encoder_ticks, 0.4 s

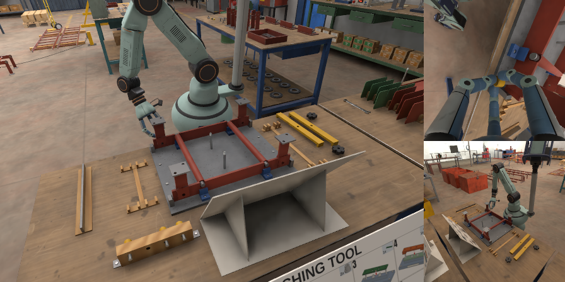R joints 90 29 135 51 49 -133, 92 -277 51, 48 28 -83, 88 -14 46, 10, tips 0 -4 144, 15 7 146, -16 8 146. Torso joints 279. Base. Camera 1073 -369 676, -76 27 -58, 36 93 -4
3076,2381,3585,2629,2606,533,10,0,-4,144,15,7,146,-16,8,146,279,0,0,2048

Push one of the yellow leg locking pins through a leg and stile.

3068,2378,3585,2635,2606,536,0,0,0,142,-4,2,136,3,3,136,279,0,0,2048
